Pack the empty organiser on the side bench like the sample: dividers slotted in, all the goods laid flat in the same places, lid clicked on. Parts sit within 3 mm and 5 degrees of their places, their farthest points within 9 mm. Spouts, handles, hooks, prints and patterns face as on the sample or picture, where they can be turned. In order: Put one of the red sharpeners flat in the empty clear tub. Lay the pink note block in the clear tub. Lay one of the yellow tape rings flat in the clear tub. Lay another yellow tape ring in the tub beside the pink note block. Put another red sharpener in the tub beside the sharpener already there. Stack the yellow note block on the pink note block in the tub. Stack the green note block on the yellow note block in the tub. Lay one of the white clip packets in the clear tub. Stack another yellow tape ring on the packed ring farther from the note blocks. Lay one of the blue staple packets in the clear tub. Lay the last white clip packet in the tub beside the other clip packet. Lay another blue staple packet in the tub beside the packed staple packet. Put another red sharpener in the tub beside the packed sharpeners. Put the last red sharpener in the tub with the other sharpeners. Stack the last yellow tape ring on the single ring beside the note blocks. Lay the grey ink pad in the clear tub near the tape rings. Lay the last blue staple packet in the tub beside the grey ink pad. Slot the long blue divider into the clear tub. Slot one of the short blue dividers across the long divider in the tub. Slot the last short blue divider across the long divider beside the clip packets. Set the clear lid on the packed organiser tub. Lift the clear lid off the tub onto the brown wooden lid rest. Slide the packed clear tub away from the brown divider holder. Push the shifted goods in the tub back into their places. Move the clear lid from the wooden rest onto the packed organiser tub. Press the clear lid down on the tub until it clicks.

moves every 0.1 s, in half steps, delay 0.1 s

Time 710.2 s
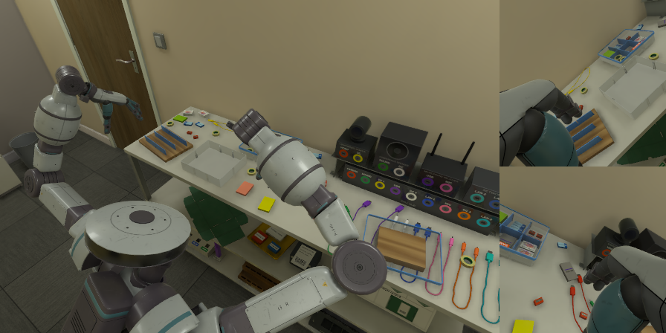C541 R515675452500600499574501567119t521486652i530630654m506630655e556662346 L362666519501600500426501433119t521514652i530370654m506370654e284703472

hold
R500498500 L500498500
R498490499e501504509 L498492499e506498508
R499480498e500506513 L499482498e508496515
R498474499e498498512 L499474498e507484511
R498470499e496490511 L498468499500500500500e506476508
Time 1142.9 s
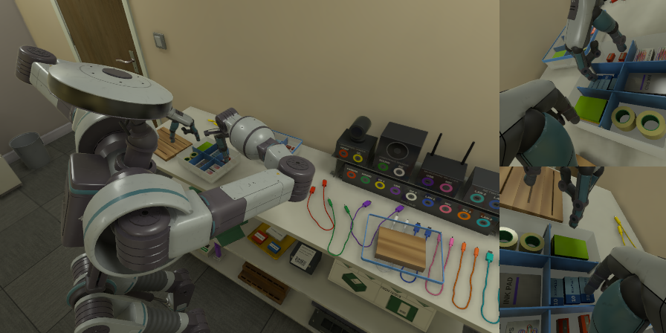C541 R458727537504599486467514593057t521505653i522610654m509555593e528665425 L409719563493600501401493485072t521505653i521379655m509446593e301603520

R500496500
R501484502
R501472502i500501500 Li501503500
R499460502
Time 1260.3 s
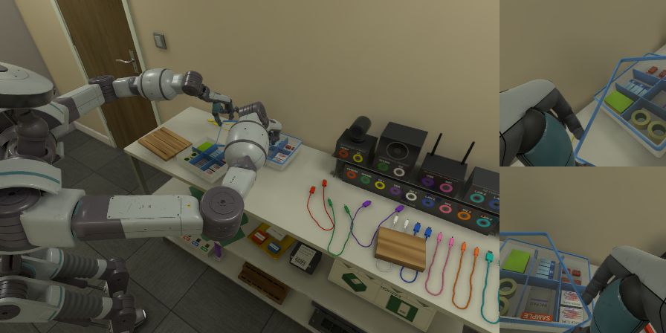C541 R515701520490599510578501563020t519532653i522589655m509556579e475657386 L464701573510599490425501433023t518472653i522414655m509444579e325658580

R599522547505476497500e479500588 L573520487501476498500t507491499i500506499
R585524543505478497500e474500597 L567524487502478499500t508488498i501510498m500501500
R570528538502482499500e466494598 L558528489502482499500t507487498m500500499
R555534532502486499500 L548534488501486498500m500500498
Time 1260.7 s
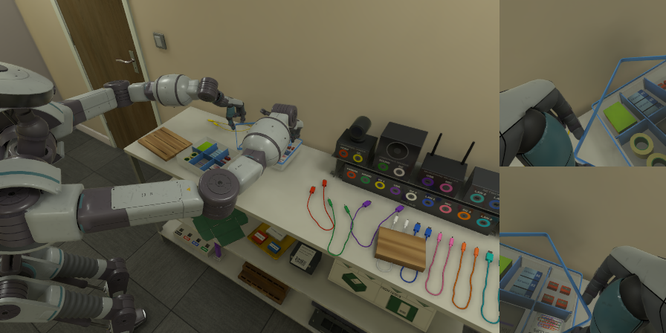C541 R537706529488599509565501576020t519532653i522589655m509556579e470656405 L478706572511599493438501421022t518472653i522414654m509445581e342662576

R536540526503490497500 L536538490501490498500
R519544520501492496500 L523544493501494498500t508489498i501509498
R505540512 L515538492501496498500
R495530509 L508526494t508489499i501507499
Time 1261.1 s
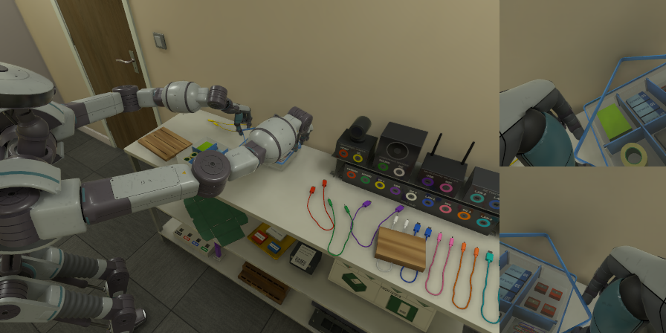C541 R547714533488599509559500581020t519532653i522588654m509556579e463655424 L485715571511599494445501417022t518472653i522415654m509445579e350667572

R493522508t505508499i501492499 L508518494t508486498i500508499
R493514508t505507499i501493499 L508514494t509485498i501509498
R493506508 Lt509486498i501508498
Rt505506499i501494499 Lt508488499i500505499
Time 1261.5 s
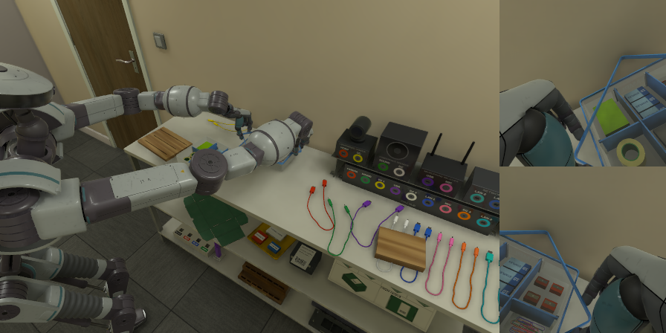C541 R548719533489599509559499581021t519530653i522587654m509556579e461656426 L485719571512599495445502416022t517473653i523416654m509445579e350669571

R493502508501498502500i500495499 Lt508489499
Rm500500501
Lt508490499i500504500
Rt504507499i500494499 Lt508492499i500503500
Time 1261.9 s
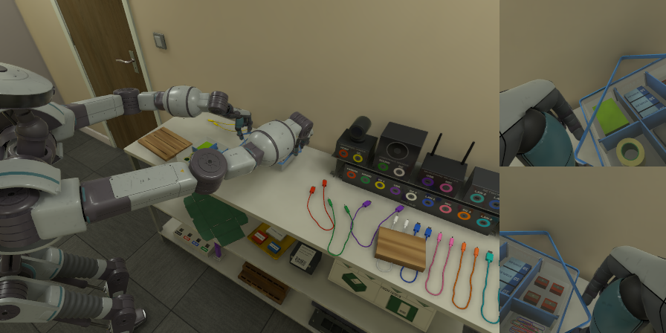C541 R548719533489599510559499581021t520530653i522587654m509556579e461656427 L485719571512599495445502416023t518473653i523415654m509445579e350669571

R491502508t505508499i501493499 Lt507492499i500502499
R491504510m500500499 L506502495t506494499i500501499m500500502
L504502493t506495500m500500503
R491504510500498500500 L502504492498502499500t506492499i500503500m500501504
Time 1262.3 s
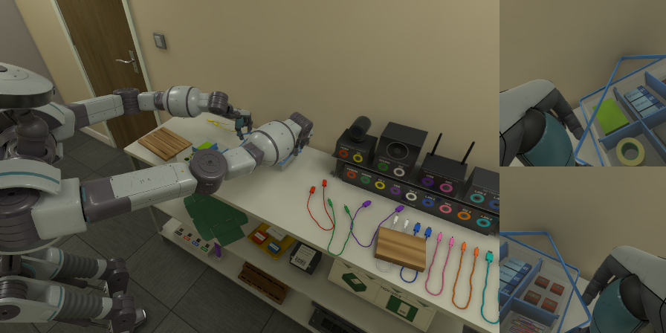C541 R548719533489599510559499581021t520530653i522587654m509556579e461657426 L485720571512599495445502416023t517473653i522414654m509445580e350669571

R496504505 L502502494t507488498i501507499e499494502
R499504502t504506499i500494499 L499500496t507484497i501513498m500500499
R502500499t504505499 L498498499t507486498i502512498
R505500497i500495499m500500501 L495500503t505488498i501511498m500499497
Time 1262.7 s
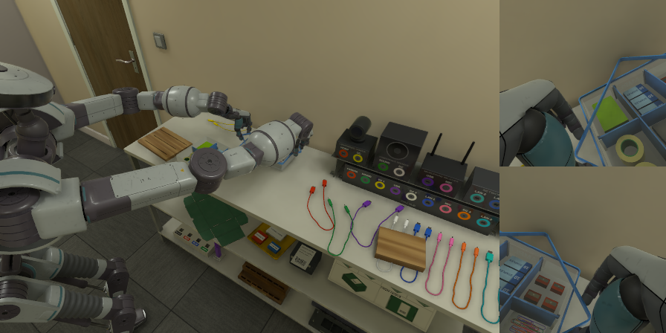C541 R548720533489599509558499581020t520531653i522588655m509556579e460656427 L484720571512599494444502417021t519471653i522414654m509445582e349668572

R505500497i500494499 L494500505t504491498i501507498m500499498
R504500499t502505499 L494498506t501494499i500504499
Rt500506499 L496498505t501497500i500501500
L497500503t500499500i500499500m500501501
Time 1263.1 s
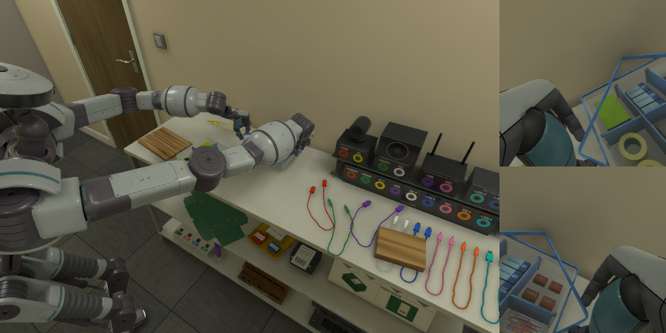C541 R549720533488599510558499581018t523532653i523584654m509556580e459656429 L483720572512599494444502417017t522468652i523418654m509444580e347668572

Rt500504500i500498500 Lm500501503
Rt500502500i500499500m500499502 Lm500501504
Rt500501500i499500500m500499503 Lt499503501i499497501m500500508
Ri500501500m500499504 Lm500500508
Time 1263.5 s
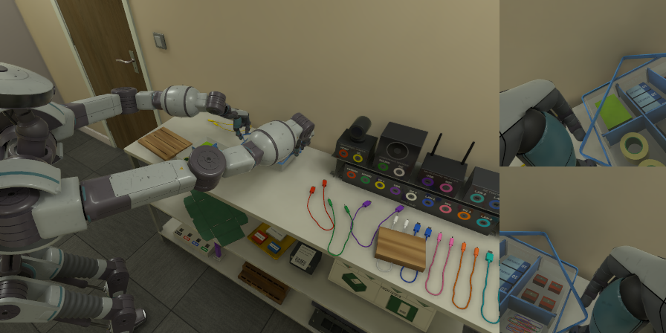C541 R549720533489599510558499581017t522532653i523584654m509555581e459655429 L483720572512599494444501417017t522468653i523417654m509445583e347668572

Rt500501500m500499505 Lm500500504
Rm500500505 Li500499500m500500503
Rm500500504 Lt500499500m500500503
Rm500500503 L500496500t500502500i500497500
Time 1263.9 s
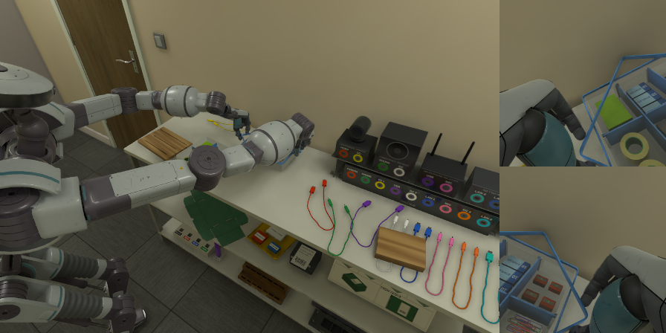C541 R549720533489599510558499581017t522532653i523586654m509554587e459655429 L483720572512599494444501417021t521471654i522414655m509445589e347668572

Rm500500503 L500490500t500505500i499494500m500500502
R504500501500498500500t499500500 L498478501t500509500i499491500m500500502
R504500499498496499500m500500502 L494466500t500511500i499490500
Rt500497500i500501500m500500503 L485462493502500501500t500511500i499489500
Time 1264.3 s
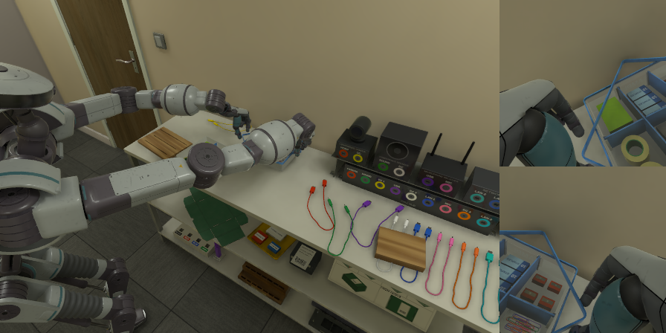C541 R550720533488599510557499582017t521533653i523586654m509554590e458654431 L483717572512599494444502417030t521477654i522406655m509446593e347668573

R501500498499498498500 L472468481504500499500t500512500i500489500
L460476467509502499500t500512500i500489500
L445488454511502499500t500509500i500492500e460492513
L435496446513502500500i500495500e459492512
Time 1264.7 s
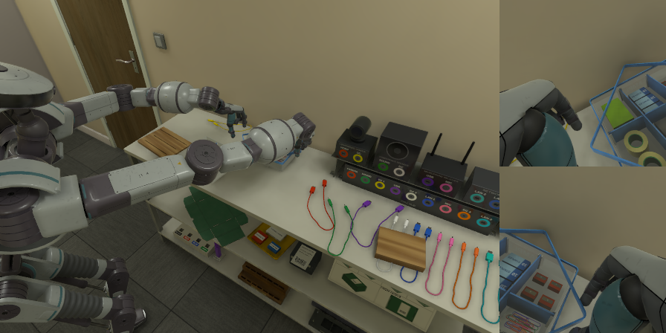C541 R550720533489599509556499583020t521530653i523587654m509554592e457653434 L476710567513599498444506418051t521491654i521393655m509446593e342666575

L429500445513502500500e457498512
Rm500500501e496496507 L428502442513502498500e460502509
L428502440515502498500e465502506
L428500440515502500500e469502505
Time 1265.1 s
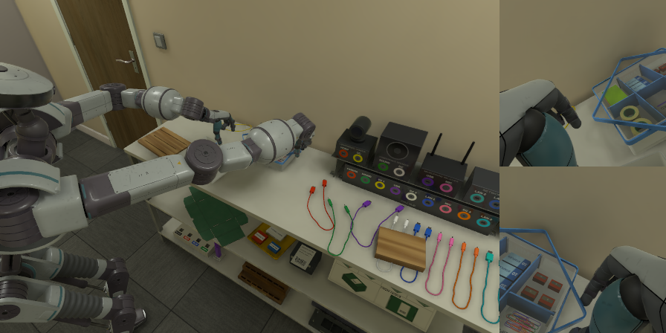C541 R550720533489599509556499583020t521530653i523587654m509554593e457653434 L461710555515598509443516419056t521494654i521390655m509446593e333665577

L427504438515502500500e472506504
L432504443513502500500e477506501
L440508450511502499500e483506501
L453516462508502500500
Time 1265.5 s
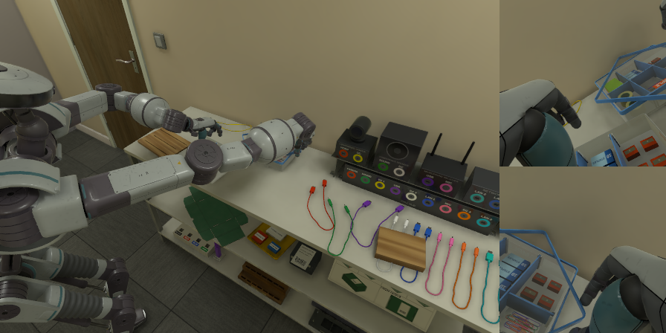C541 R550720533489599509556499583020t521530653i523587654m509554593e457653434 L446710543517597518442525422056t521494654i521390655m509446593e326666578

L470524474506500502500
L483530486
L494536494
L500534500
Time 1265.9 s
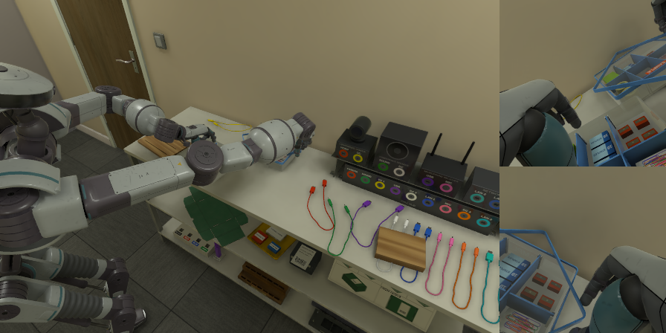C541 R550720533489599509556499583020t521530653i523587654m509554593e457653433 L440716538517596522442528424056t521494654i521390655m509446593e324669577

L502530501
L500524500
L500516500
L500508500
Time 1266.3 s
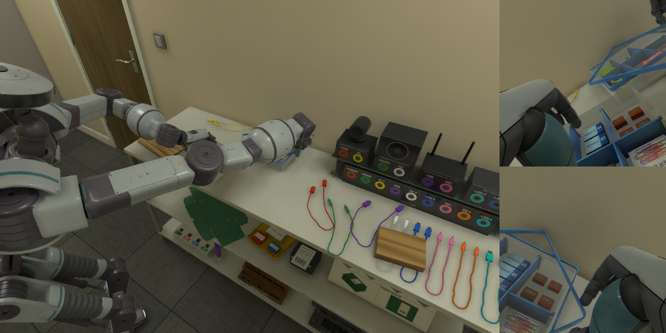C541 R550720533489599509556499583020t521530653i523587654m509554593e457653433 L440721538517596522442528424056t521494654i521390655m509446593e324672576

hold
hold
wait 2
L500506500
L500510500e502496501
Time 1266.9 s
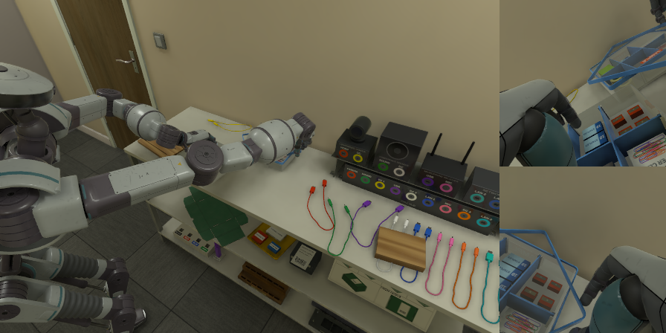C541 R550720533489599509556499583020t521530653i523587654m509554593e457653433 L440722538517596522442528424056t521494654i521390655m509446593e324672576

L500510500
L500508500
L500506500
L500504500
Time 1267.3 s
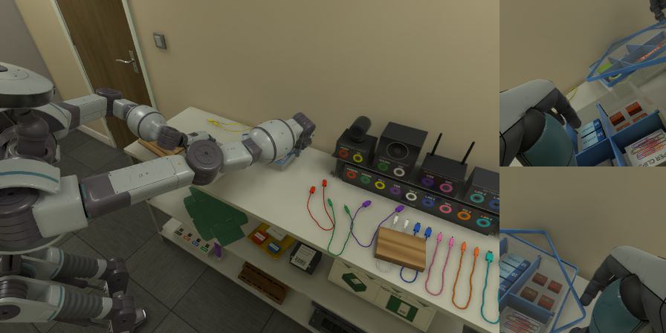C541 R550720533489599509556499583020t521530653i523587654m509554593e457653434 L440724538517596522442528423056t521494654i521390655m509446593e324672576

hold
L502504499
L503504497t500501499
Lt501501499
hold
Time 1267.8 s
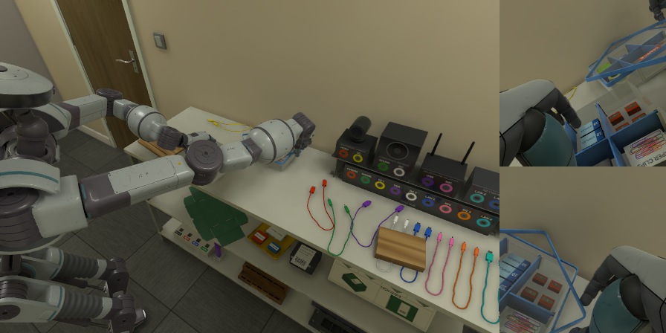C541 R550720533489599509556499583020t521530653i523587654m509554593e457653434 L440724538516596522442527423056t520494653i521390655m509446593e324672576

L501502498t502502500
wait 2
L501504498t502501500
L501506498
L502506499
L502506499
L503506497
L504506495502500499500t502502501
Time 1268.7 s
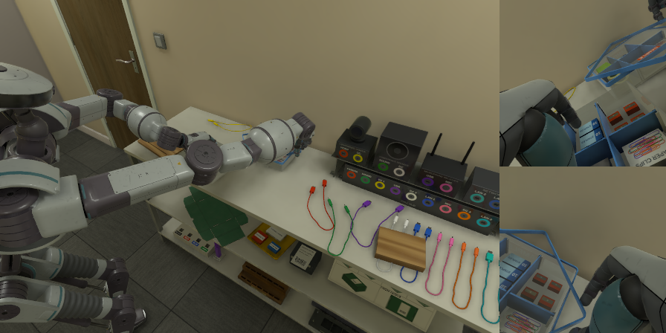C541 R550720533489599509556499583020t521530653i523587654m509554593e457653434 L441725538516596521442527423056t521494653i521390655m509446593e325672576

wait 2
Lt503503500
Lt504503500
Lt504504500
hold
L501506498
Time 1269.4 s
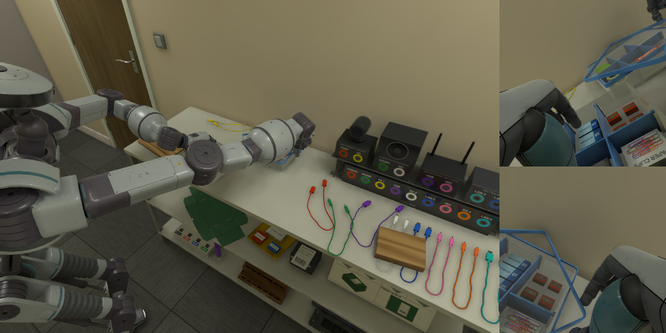C541 R550720533489599509556499583020t521530653i523587654m509554593e457653434 L441724537516596522441527424056t520494654i521390655m509446593e325673576

L501504498t504504500
hold
L502502499
hold
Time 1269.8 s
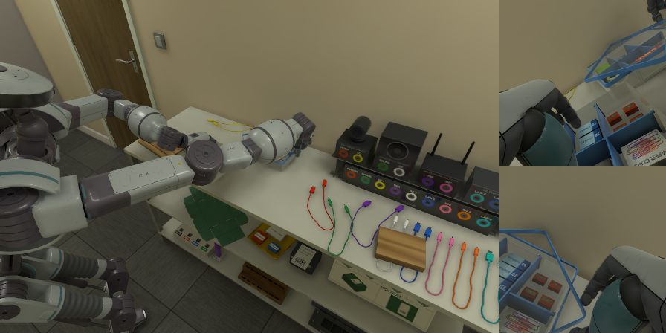C541 R550720533489599509556499583020t521530653i523587654m509554593e457653434 L441724537516596522441527424057t522495654i521390655m509446593e325673576

L501498498t502503499
L500496500t501502499
Lt499500500
Lt497498500
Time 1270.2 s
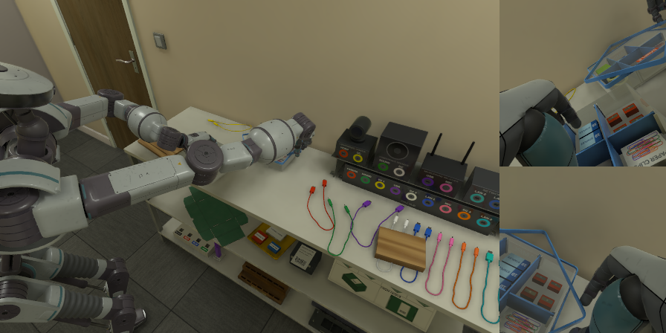C541 R550720533489599509556499583020t521530653i523587654m509554593e457653433 L441724537517596522442528424060t524498653i521390655m509446593e325673576

hold
Lt498498500
hold
L500504500
L500506500t500499500
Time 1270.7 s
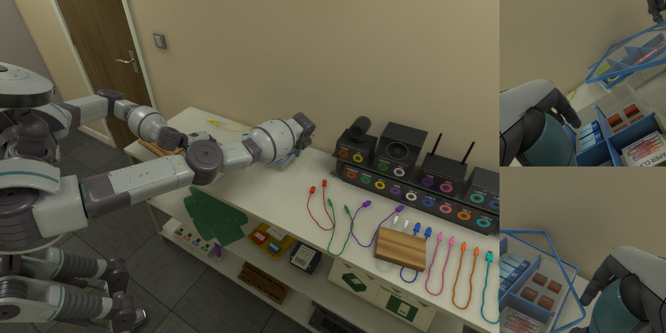C541 R550720533489599509556499583020t521530653i523587654m509554593e457653434 L441724537517596522442528424057t521495653i521390655m509446593e325673576

L500506500
L500506500
L499506502
L499506504
L499506504
